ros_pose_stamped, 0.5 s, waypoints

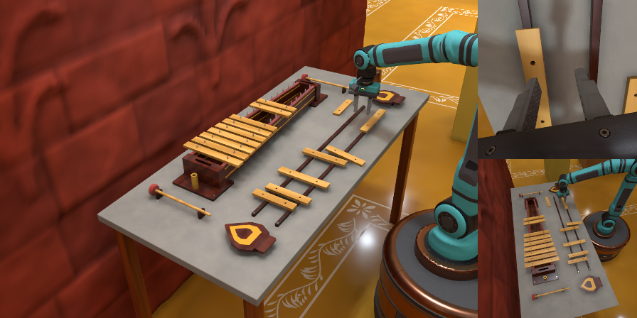R 378 -394 840, 1 0 -100, 93 -36 1, 40. Base. Camera 643 1367 1800, 11 -82 -56, -99 -10 -5
pose: {position: {x: 0.3779, y: -0.3944, z: 0.8397}, orientation: {x: 0.826, y: 0.563, z: 0.006, w: 0.003}}
gripper: {position: 0.0399}
base: {forward: 0.0000, left: 0.0000, turn_left: 0.000}

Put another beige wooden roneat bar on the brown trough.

pose: {position: {x: 0.3292, y: -0.4095, z: 0.8297}, orientation: {x: 0.868, y: 0.497, z: 0.001, w: 0.001}}
base: {forward: 0.0002, left: 0.0001, turn_left: 0.000}
